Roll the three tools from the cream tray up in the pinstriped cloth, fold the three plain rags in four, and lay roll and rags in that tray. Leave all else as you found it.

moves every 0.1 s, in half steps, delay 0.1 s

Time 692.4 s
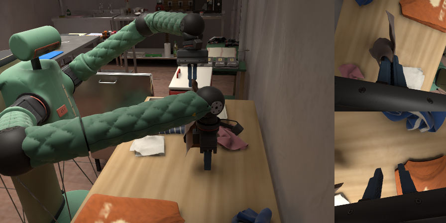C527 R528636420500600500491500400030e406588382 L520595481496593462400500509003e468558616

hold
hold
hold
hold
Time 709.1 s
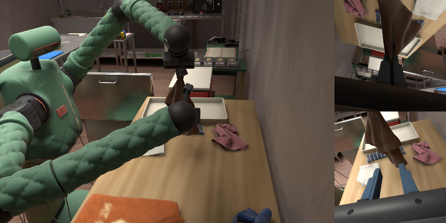C527 R511612462508542590600500491033e391615369 L511594507505582557400500509003e447535588

L500496503500512500500
R499498507500498500500 L502498504500518500500
R498500509500496500500 L503498503500522500500
R497500510503496500500 L506496502500524500500
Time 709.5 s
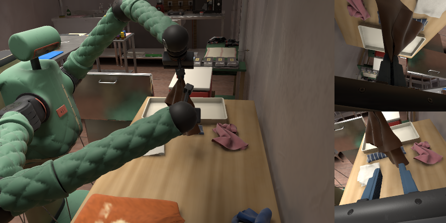C527 R512612462506542590600500493033e393616370 L511594507511582556402500520003e447535590

R497500510503496500500 L504496501500524500500
R497500510500496500500 L503496503500526500500
R498500512500496500500 L504496501500526500500e505506497
R499500510503496500500 L504496501500524500500
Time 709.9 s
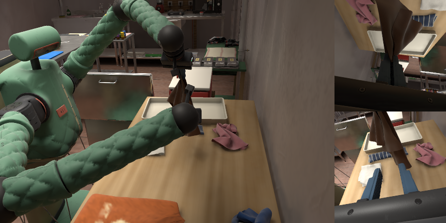C527 R511613464503541591600501496033e394616370 L513594507521582553407500537003e447534593

R498500509503496500500 L504498501498526499500
R498502509500496500500 L504498501498526499500
R498500512500496500500 L503496503500526500500
R498500512501494498500 L504496501500526500500
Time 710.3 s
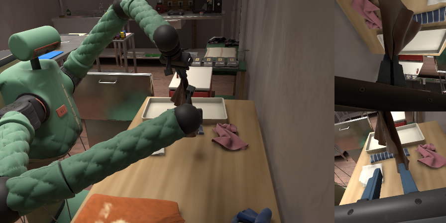C527 R512614466501540592600501499033e396617371 L514594506531582548416500555003e447533597

R498502509e522524508 L504496501500524500500
R498502509502496501500e522528508 L503496500500524500500
R499502510502496501500 L503498500500526500500
R498500512501496498500 L504498501498526499500
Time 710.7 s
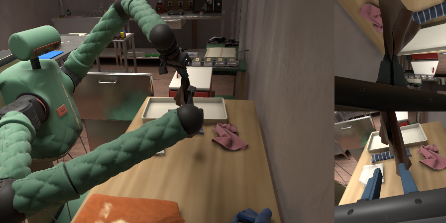C527 R512615467497539592600501503033e398620372 L516594506539582541428499570003e447533602

R497500510501496498500 L504496501498524499500
R497500510502496501500e519518508 L503496500500524500500
R498500509502496501500e519526508 L503498500500524500500
R499500507e521520509 L502498501500520500500
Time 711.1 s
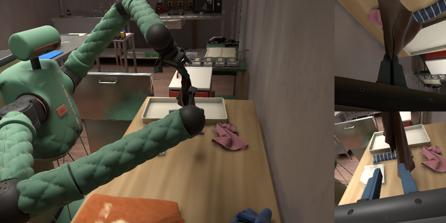C527 R512615469495538592600501506033e400623373 L517594505547582533442500582003e448533607

R501498506501498498500e516514508 L502498501500514500500e507510495
L499496502500508500500
R497496503
hold
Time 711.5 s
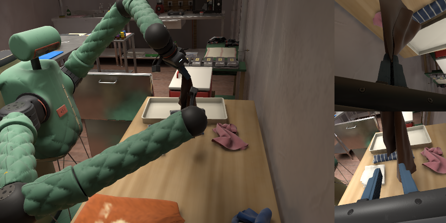C527 R512616470494537593600500507033e401624373 L518594505549582529450499587003e448533609

hold
R497496503
hold
hold
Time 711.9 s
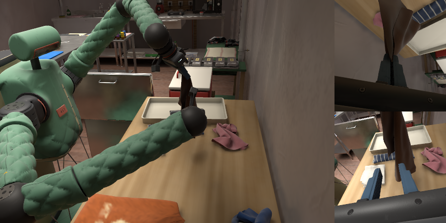C527 R512616470494537593600500507033e401624373 L518594505549582529450499587003e448533609

hold
R497494503
hold
R497496503
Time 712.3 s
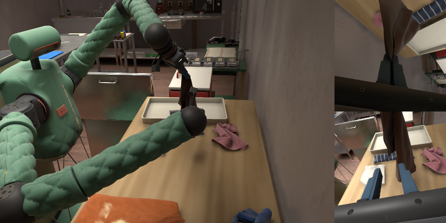C527 R512616470494537593600500507033e401624373 L518594505549582529450499587003e448533609

hold
hold
hold
hold
